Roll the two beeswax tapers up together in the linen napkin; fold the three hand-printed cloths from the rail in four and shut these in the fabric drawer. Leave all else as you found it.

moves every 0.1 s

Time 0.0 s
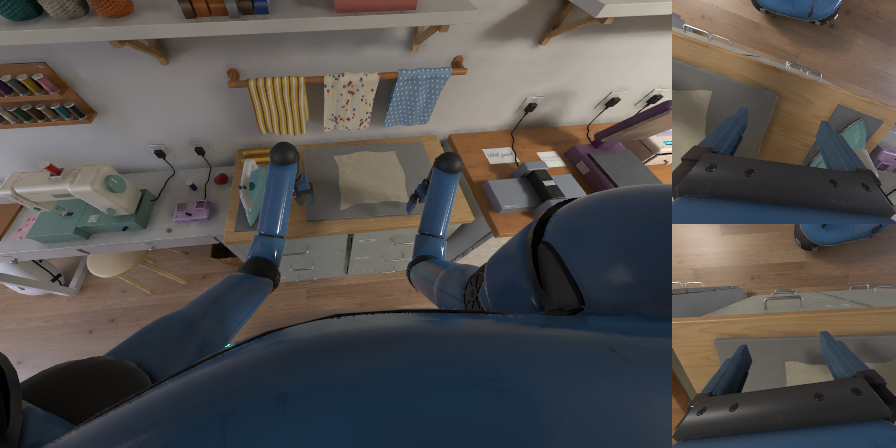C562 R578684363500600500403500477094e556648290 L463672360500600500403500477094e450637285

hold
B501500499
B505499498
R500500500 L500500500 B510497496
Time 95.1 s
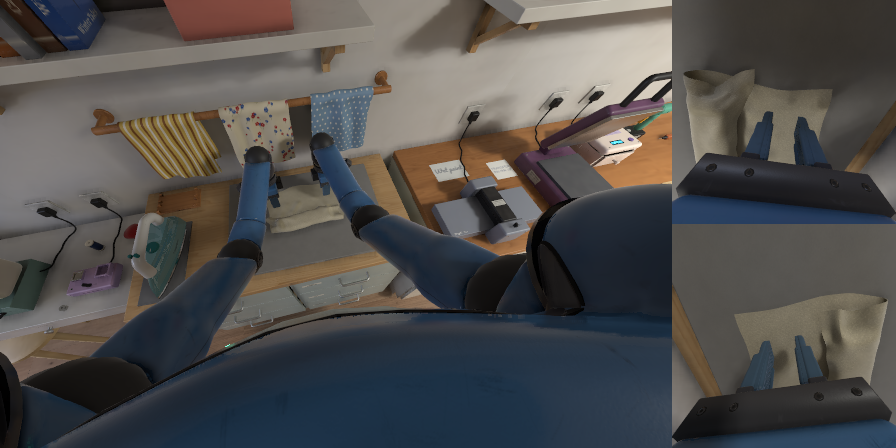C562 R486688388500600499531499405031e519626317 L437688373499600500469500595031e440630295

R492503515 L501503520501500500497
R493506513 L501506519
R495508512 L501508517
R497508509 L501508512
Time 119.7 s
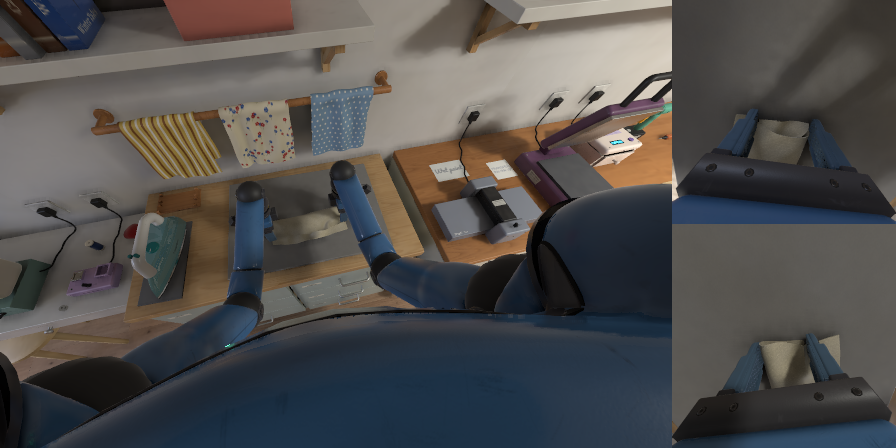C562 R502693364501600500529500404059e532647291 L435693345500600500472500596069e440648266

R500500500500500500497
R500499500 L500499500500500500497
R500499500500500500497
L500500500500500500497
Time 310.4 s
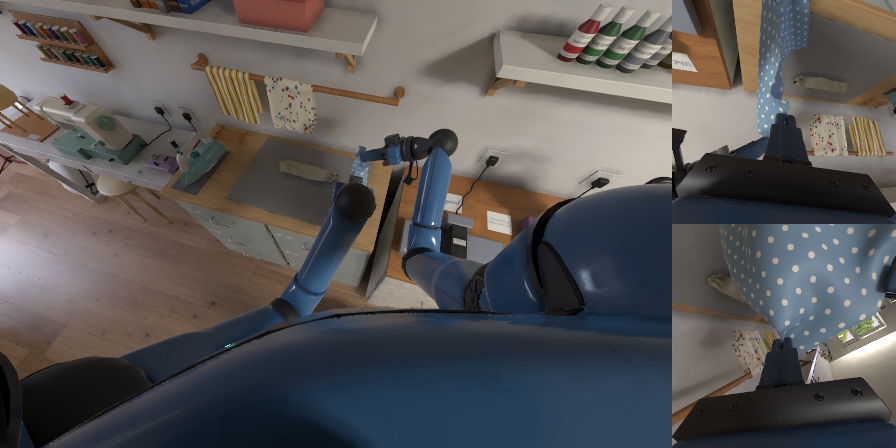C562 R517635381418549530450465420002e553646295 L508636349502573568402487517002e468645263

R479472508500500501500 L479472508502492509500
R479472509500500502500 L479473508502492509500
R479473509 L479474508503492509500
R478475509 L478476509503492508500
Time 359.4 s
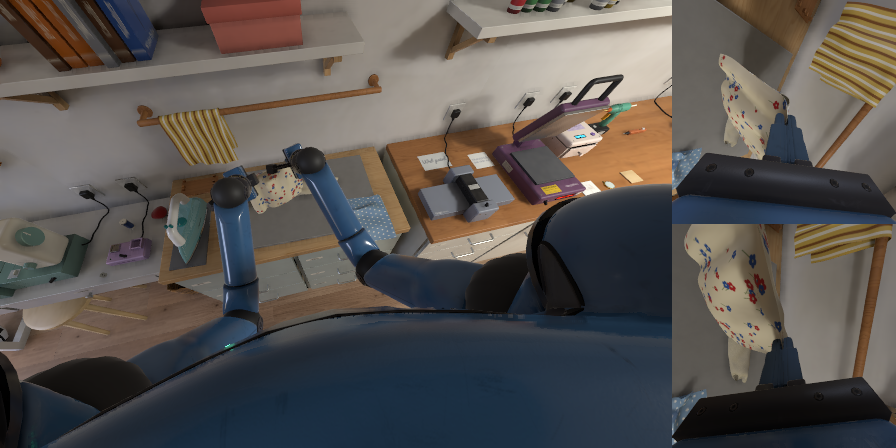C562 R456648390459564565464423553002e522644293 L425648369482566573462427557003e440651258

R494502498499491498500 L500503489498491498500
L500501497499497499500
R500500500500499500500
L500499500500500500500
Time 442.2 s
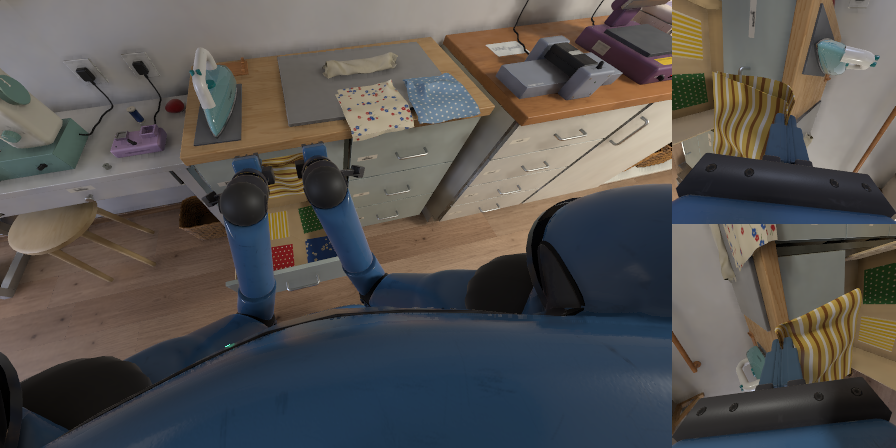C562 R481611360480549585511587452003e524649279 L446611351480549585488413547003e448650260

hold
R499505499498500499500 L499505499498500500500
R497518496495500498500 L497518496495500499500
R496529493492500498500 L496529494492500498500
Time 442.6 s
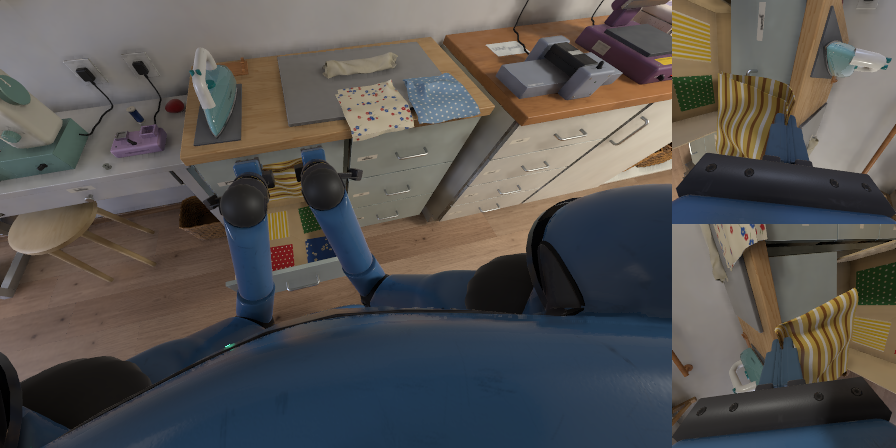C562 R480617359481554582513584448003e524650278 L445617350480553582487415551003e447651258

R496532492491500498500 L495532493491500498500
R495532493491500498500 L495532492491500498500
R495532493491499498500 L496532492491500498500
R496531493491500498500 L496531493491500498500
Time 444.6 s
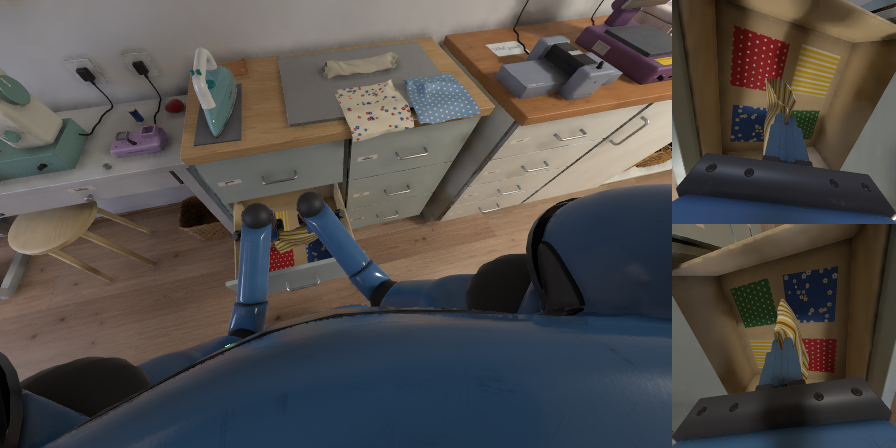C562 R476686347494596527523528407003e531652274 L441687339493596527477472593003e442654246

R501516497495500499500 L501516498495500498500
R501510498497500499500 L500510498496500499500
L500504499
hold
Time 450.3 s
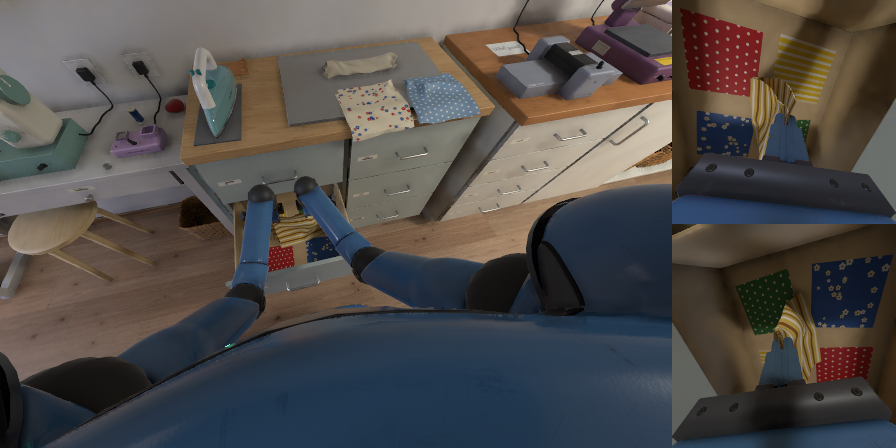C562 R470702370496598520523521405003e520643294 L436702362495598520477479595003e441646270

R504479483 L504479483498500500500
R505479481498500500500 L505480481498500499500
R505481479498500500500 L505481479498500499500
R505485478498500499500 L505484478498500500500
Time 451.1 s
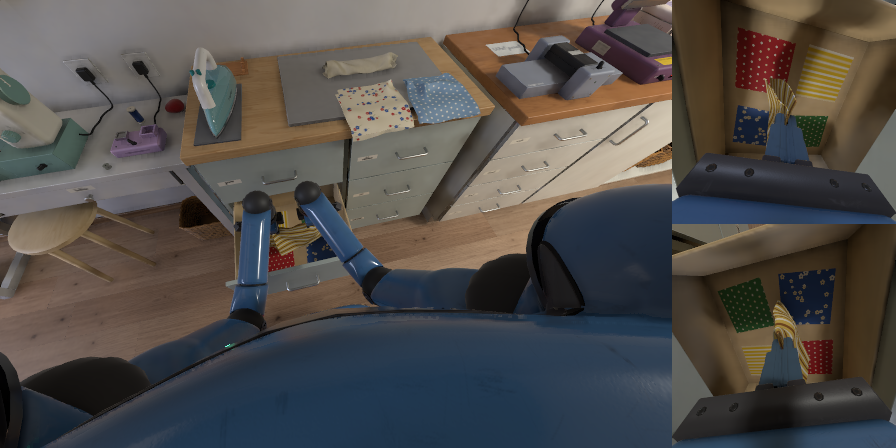C562 R475691350497599515523515404003e526649282 L441691342496599515477485596003e442651257

R506500473497500499500 L506500473497500500500
R506500473497500499500 L507500473497500499500
R506501474497500499500 L506501475497500499500
R505504478496500499500 L505504478496500499500
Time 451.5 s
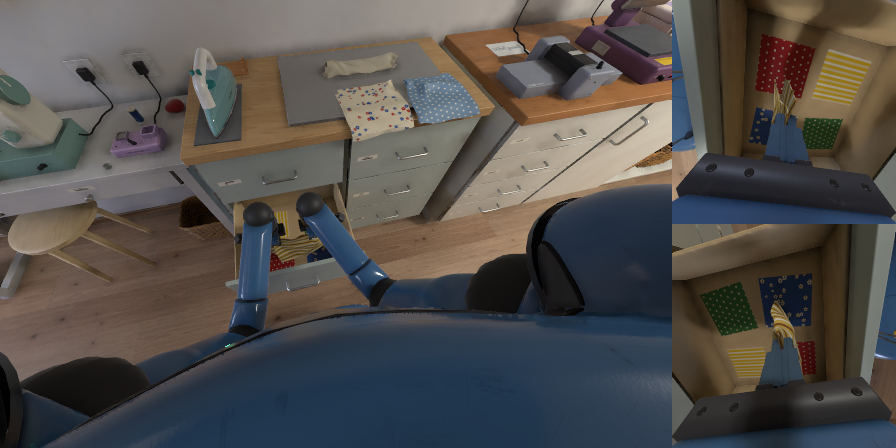C562 R478691340498599511523511403003e530652275 L443691332497599511477489597003e442653248

R504507482496500499500 L505507481496500499500
R503508487496500499500 L504508487497500499500
R503507491 L502507492497500499500
R501504495498500500500 L501504495
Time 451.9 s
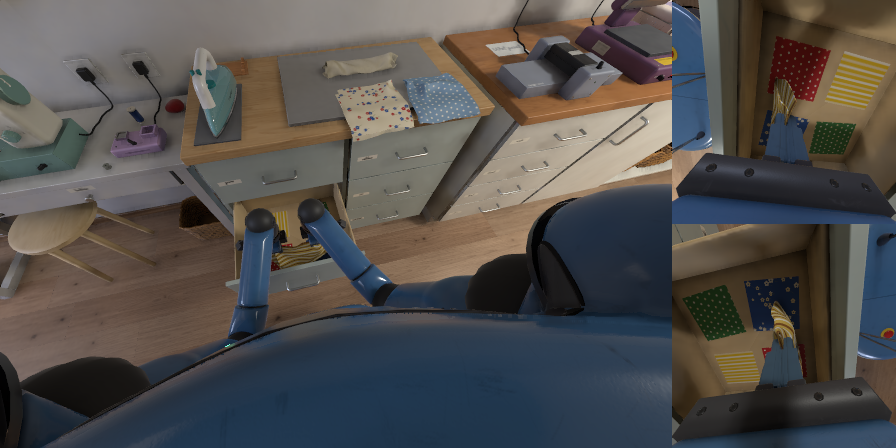C562 R479694334499600506523506403003e532652272 L445694326498600506477494597003e442654244

hold
hold
hold
hold
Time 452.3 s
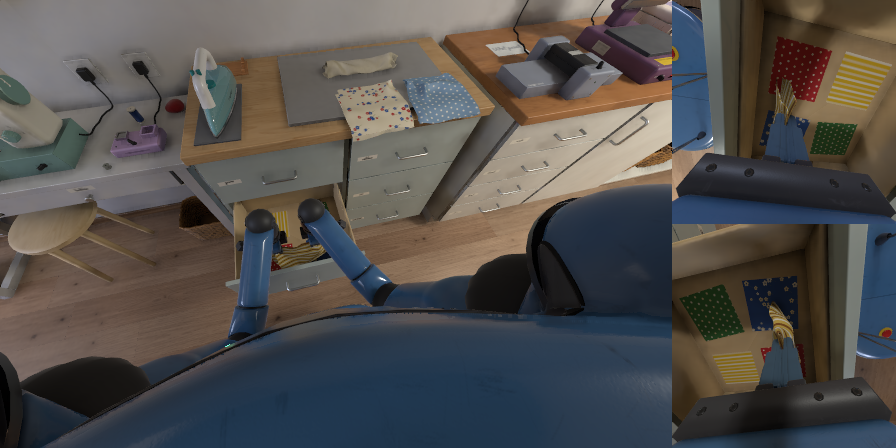C562 R479695333499600505524505403003e532652272 L445695325498600505477494597003e442654244

hold
hold
hold
hold
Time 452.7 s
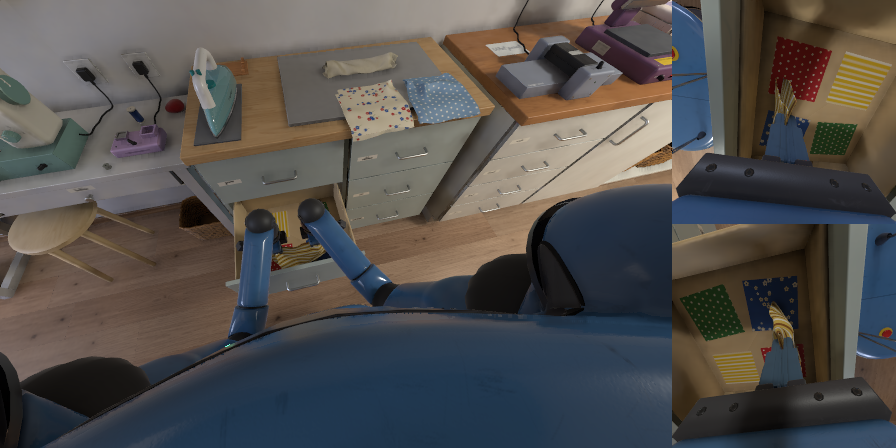C562 R479695333499600505523505403003e532652272 L445695325498600505477494597003e442654244

hold
hold
hold
hold
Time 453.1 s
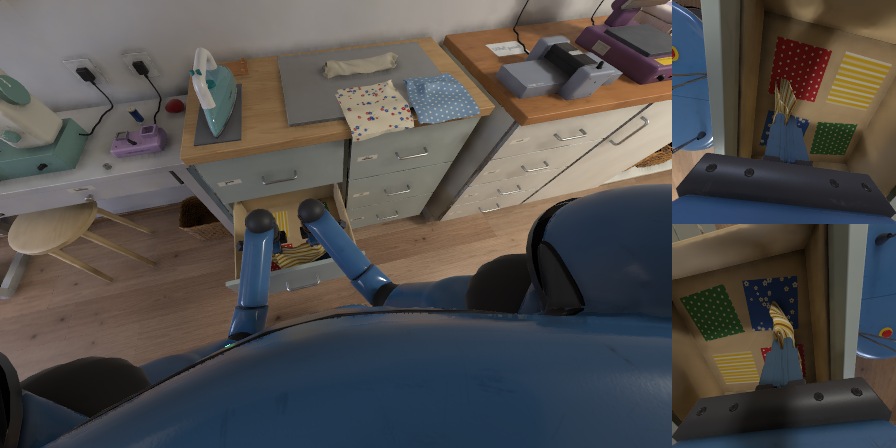C562 R479695333499600505524505403003e532652272 L445695325498600505477494597003e442654244

hold
hold
hold
hold
R501503502499500500500 L499504501498500500500
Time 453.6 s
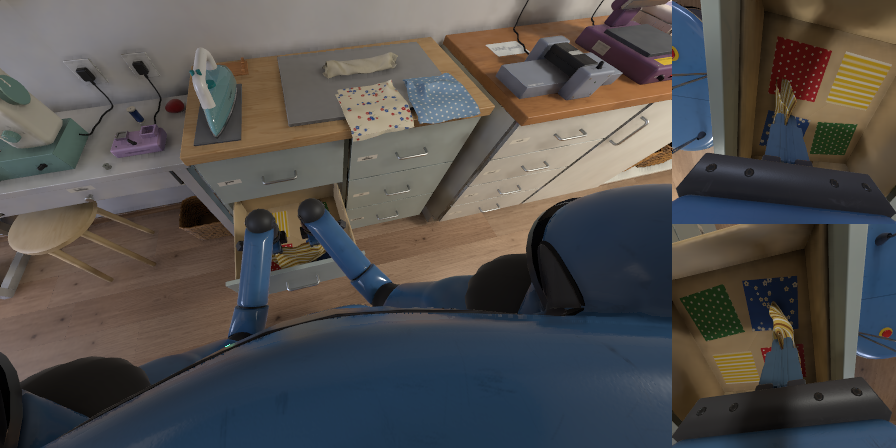C562 R479695333499600505524505403003e532652272 L445695325498600505477494597003e442654244

R501507504498501500500 L498508503497500499500
R499509506497501500500 L498509506497500499500
R498508508497500499500 L498508509498500499500
R497505512 L497505512498500500500
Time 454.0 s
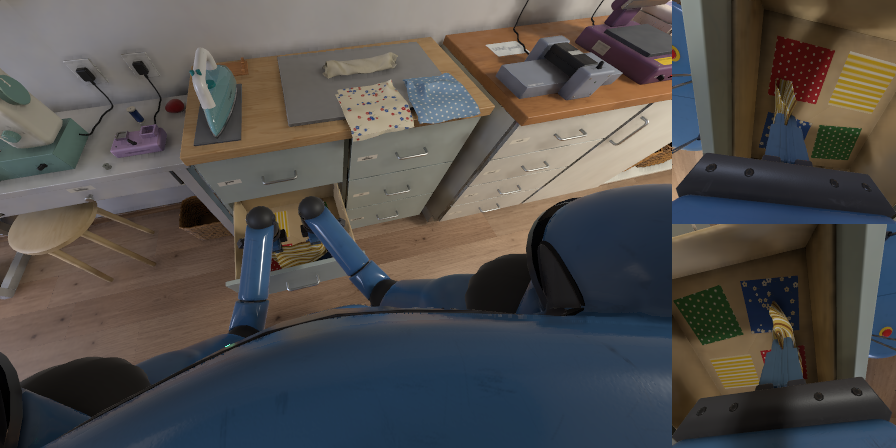C562 R479698336500600501523501403003e530652275 L444698328500600501477499597003e442653248

R496503516498500500500 L496503516498500500500
R496502518498500500500 L495502518498500499500
R496502519 L495502519
R496502519499500499500 L496502519499500500500
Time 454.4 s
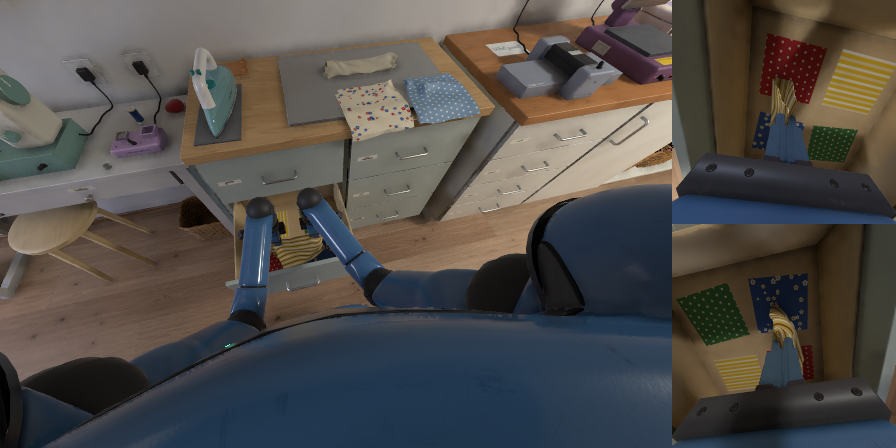C562 R477700343500600499523499403003e526649282 L442700334500600498477502597003e442651257

R496502518 L496502518
R496502518499500500500 L496502518499500500500
R496503518 L496503518
R495503518 L496503518
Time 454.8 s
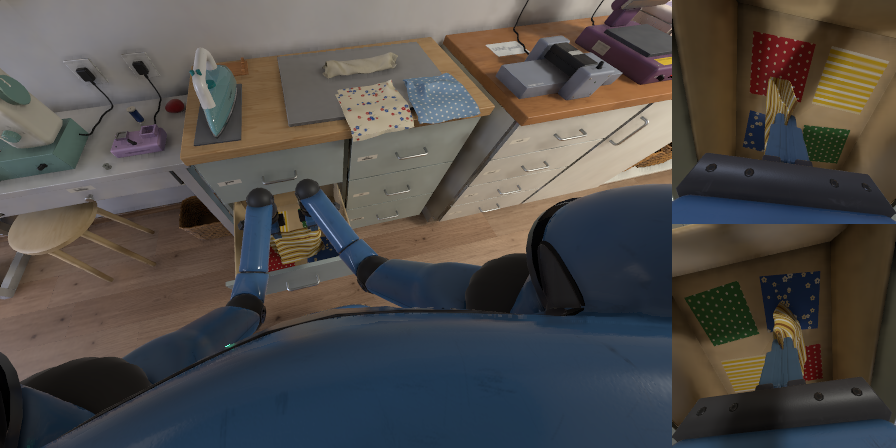C562 R475701352501600497523497403003e522645290 L440701344500600497477503597003e441648266

R495503518 L495503518500500500500
R496503518 L495503518
R496503518502500500500 L496504518502500500500
R496504519503500501500 L496504519504500501500
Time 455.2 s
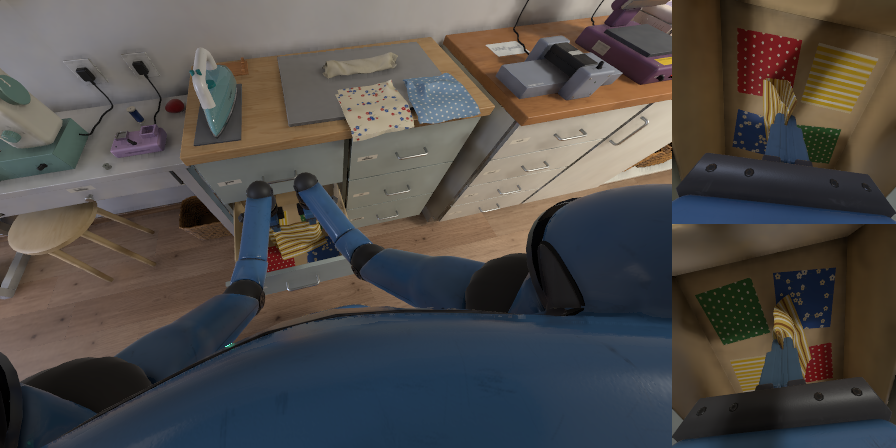C562 R473703359501600497523497403003e519641296 L438703351501600497477503597003e440645273

R496504519504500501500 L496504519504500501500
R496505518505500501500 L495505518504500501500
R495506518505500502500 L495507518505500501500
R496508518506500502500 L496509517506500502500
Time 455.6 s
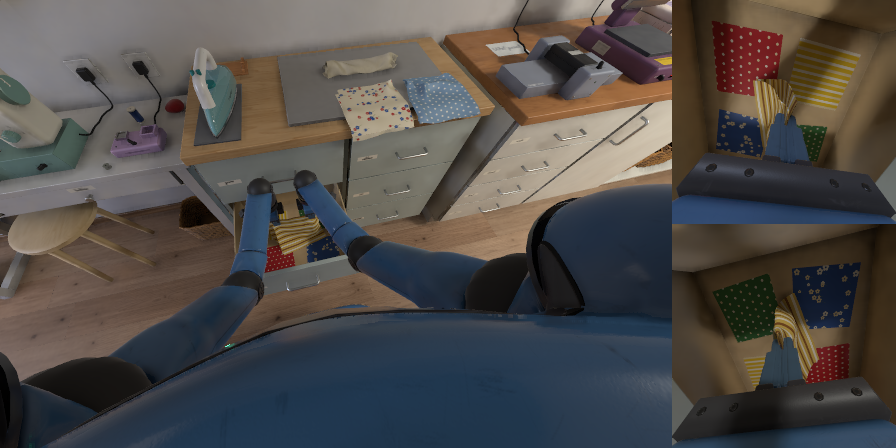C562 R471706368499600504523505403003e517638300 L436706360499600504477496597003e440642278

R496510517507500501500 L496510517507500502500
R496512515507500501500 L496511515507500502500
R496513513507500502500 L497513513507500502500
R498515510507500502500 L498515510507500501500
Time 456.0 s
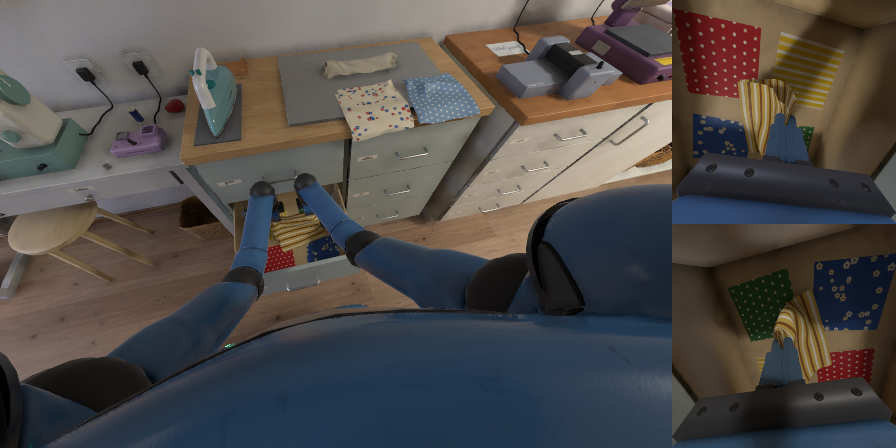C562 R470710375497599513523513404003e515636302 L435710366496599513477487596003e440641280

R499516508506500502500 L498516508506500501500
R499515504504500501500 L499516504505500501500
R499513501503500500500 L500513501503500501500
R500511500502500500500 L500510500502500501500
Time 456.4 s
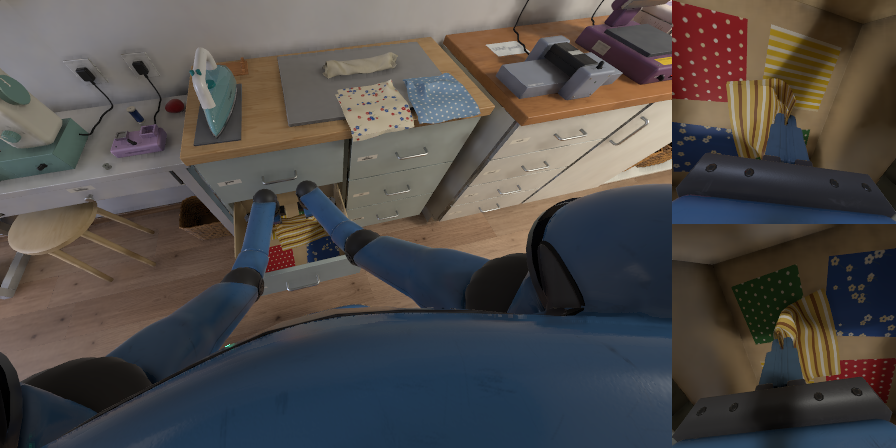C562 R469717378495598520523521405003e515636303 L434718369495598520477479595003e440641279

R500507500 L500507500
R500503500
hold
hold
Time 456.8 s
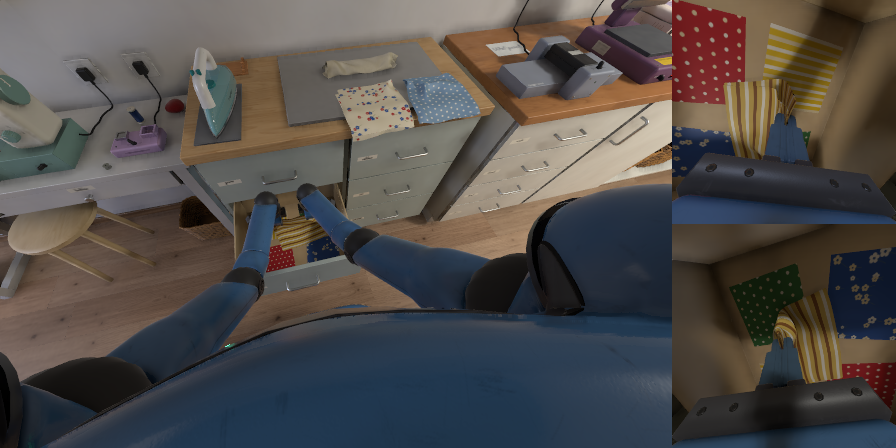C562 R469720378495598522523522405003e514635303 L434720369494598521477478595003e440641280

hold
L500500500
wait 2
R501502497502499501500 L501502497502499500500
R502505495503499501500 L503504495503499500500
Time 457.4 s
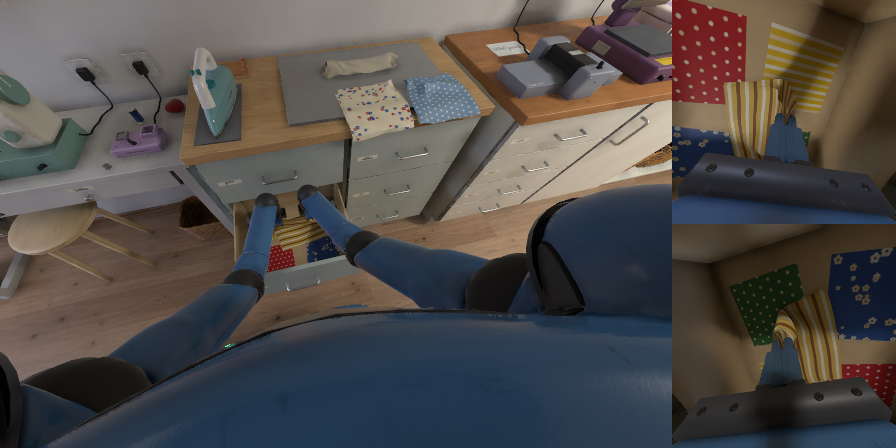C562 R469720377494597523523523405003e515636302 L434721369494597522477477594003e440642278

R503508494504498501500 L504507492503499500500
R503508494504497501500 L504508492504498501500
R504510494504497502500 L505510490505497501500
R505511493504498502500 L506510490505497501500
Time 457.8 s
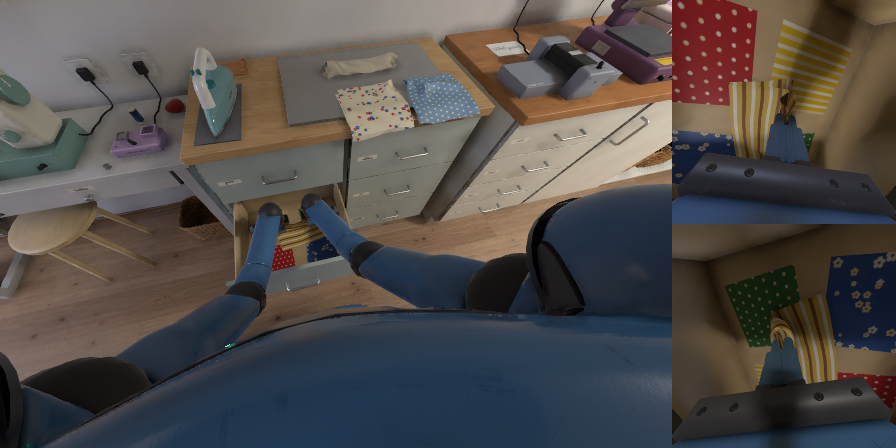C562 R471725374491595528526530408003e518640297 L436725364492596529474470592003e441646272

R505512493505498501500 L505512490504498502500
R504512493505498501500 L505512490504498502500
R503512494505498501500 L505513490505498501500
R503512494505497502500 L505513491505498501500
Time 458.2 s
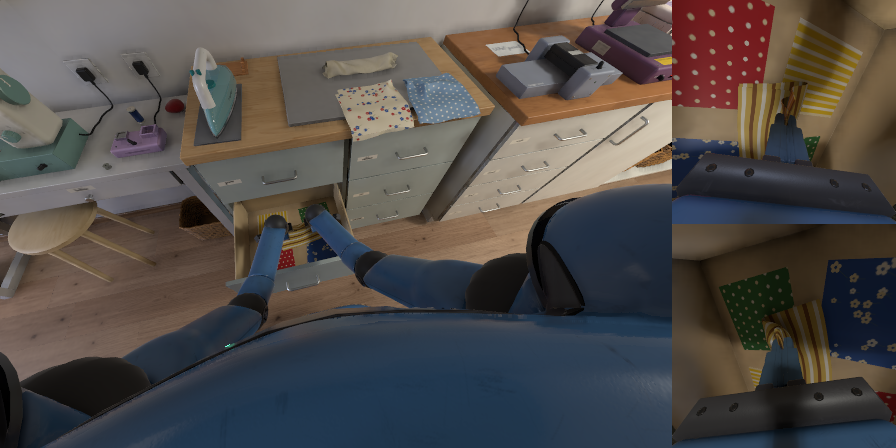C562 R472731371489593535529537412003e522644292 L439731360489593535471464589003e442648265

R504513493504497502500 L504512491504497501500
R504513494504498501500 L504512492504497501500
R503513495504498501500 L504514491505498502500
R503514495504498502500 L504514492505498502500
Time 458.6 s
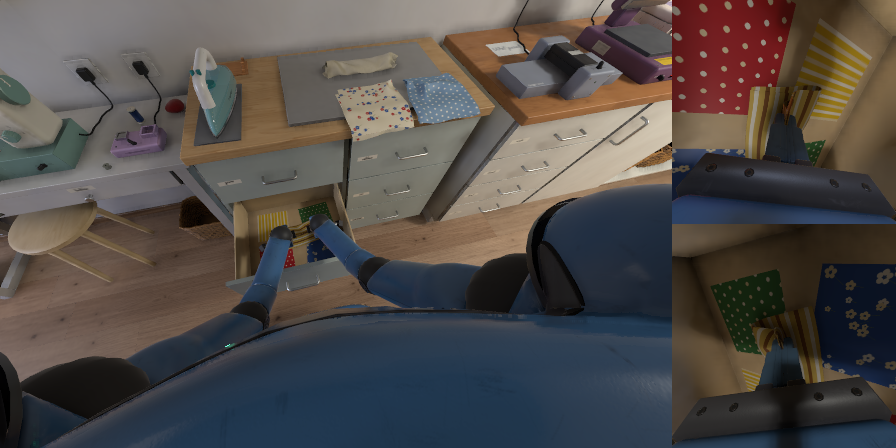C562 R474737369485591540531543415003e524646288 L440737356486590540469457585003e444650261

R503512495504498502500 L504512493504498501500
R502510496504498501500 L503510495503499501500
R501508498503499501500 L502508496502499501500
R501506498 L501505497502499500500
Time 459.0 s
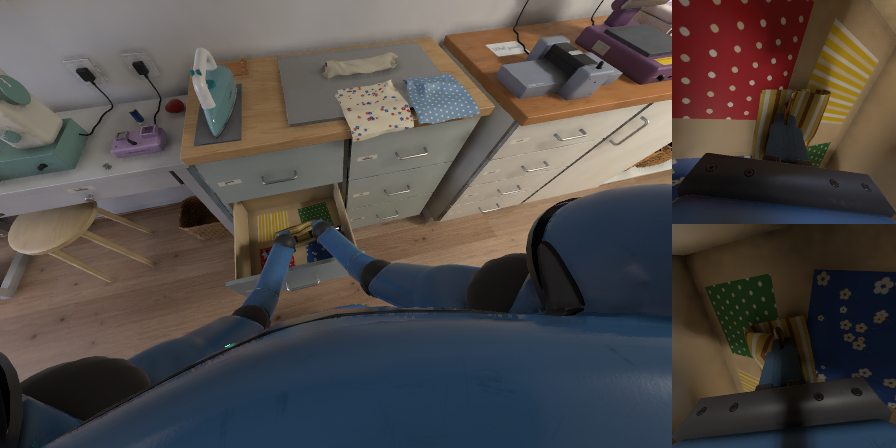C562 R475741368483588544532547418003e525647287 L442741355484589543468454583003e444651259

L500503498
R500502499500499500500
hold
hold
hold
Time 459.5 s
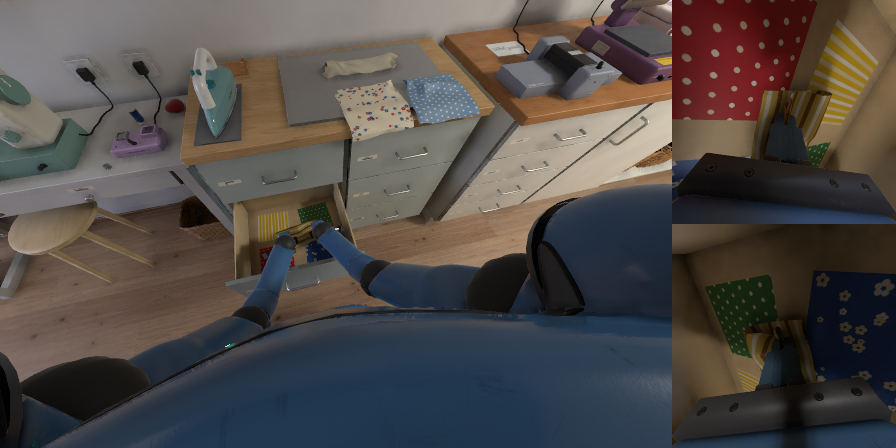C562 R475741368482588545532548418003e525647287 L442741354484588545468452582003e444651258

R501501499499500500523 L500501500499500500523
hold
hold
hold
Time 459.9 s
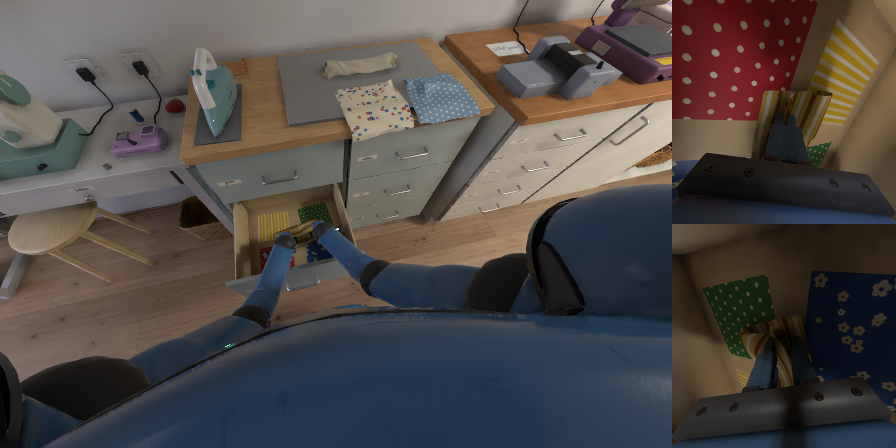C562 R475742367482588544532548418022e525647286 L442741354484588544468453582003e444651259

hold
hold
hold
hold
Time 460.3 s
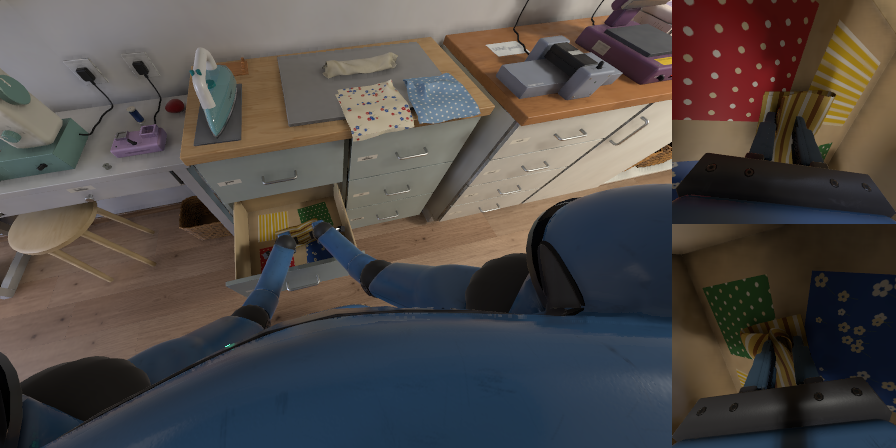C562 R475742367482588544532547418026e525647286 L442742354484588544468453582026e444651259

hold
hold
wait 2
R500499499499500499500 L501499499499500500500
R501498497497501498500 L501497498497499500500
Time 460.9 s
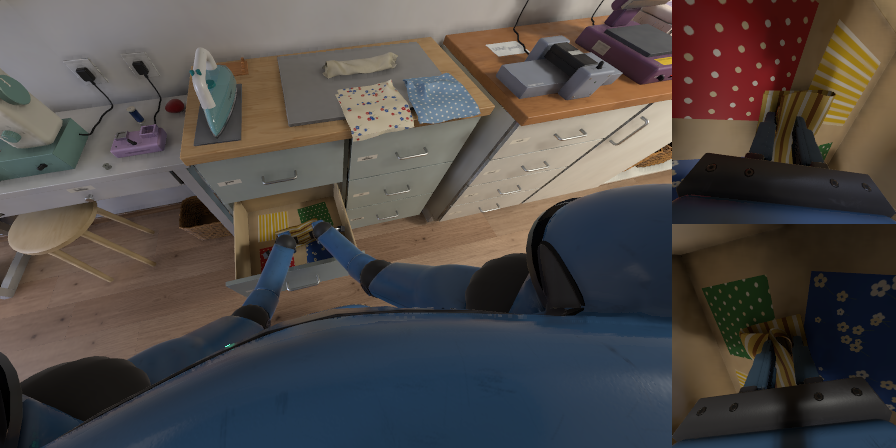C562 R475741367483588543532547418026e525647286 L442742354484589543468454583026e444651259

R502497495494501498500 L502495495494499499500
R503495492492500497500 L503494493492500498500
R503492490492500497500 L503493490492500497500
R503490489492500497500 L503490489492500496500
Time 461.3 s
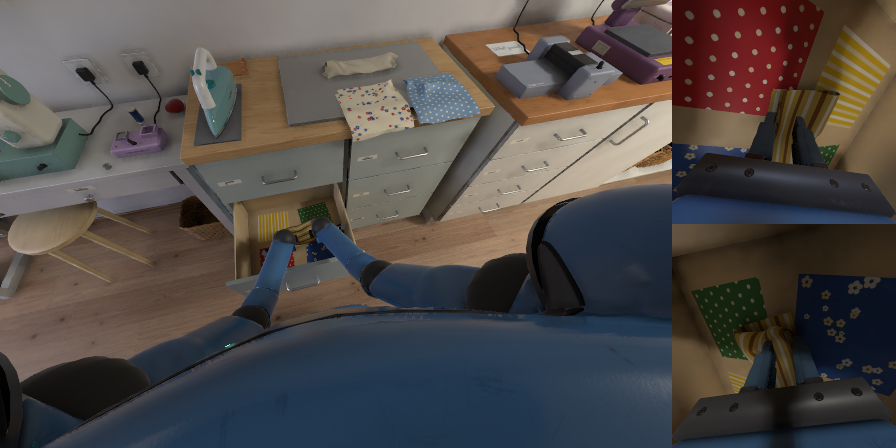C562 R476739363487594532534535412026e525647286 L443738350487594532466465587026e444651259

R503489490493500497500 L503489490493500497500
R502488492495500498500 L502488493495501499500
R501487494497501499500 L501487494497501499500
R501486495498501499500 L500486496498501499500
